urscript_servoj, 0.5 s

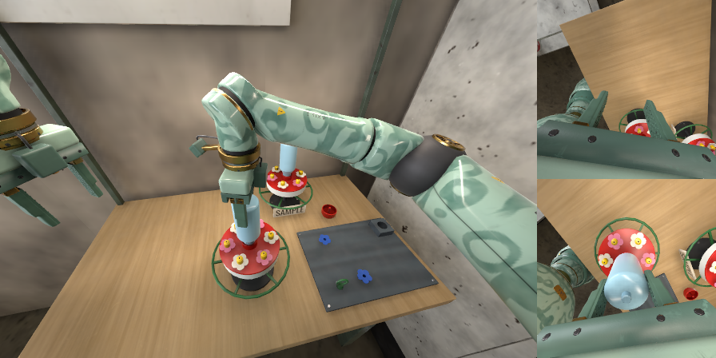R joints 100 3 -76 90 -135 130 137, 424 49 253, 0 1 -100, 99 -11 0, 57. L joints 129 72 -95 119 -120 134 -109, 379 340 316, 1 0 -100, 95 -32 1, 60. Torso joints 320. Base. Head 0 38. Camera 160 0 541, 79 0 -61, 0 -100 0
servoj([1.7457, 0.0557, -1.3307, 1.5701, -2.3492, 2.2691, 2.3860]) # right
rq_move(122) # right
servoj([2.2475, 1.2539, -1.6627, 2.0696, -2.0922, 2.3452, -1.9052]) # left
rq_move(117) # left
set_torso([0.320])
set_base([0.000, 0.000, 0.0000])
set_head([-0.0002, 0.6613])

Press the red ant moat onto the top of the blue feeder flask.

servoj([1.7858, 0.0498, -1.3213, 1.5481, -2.3267, 2.2911, 2.3660]) # right
rq_move(80) # right
servoj([2.2467, 1.2550, -1.6628, 2.0705, -2.0922, 2.3443, -1.9049]) # left
set_base([0.000, 0.000, -0.0001])
set_head([-0.0027, 0.6610])
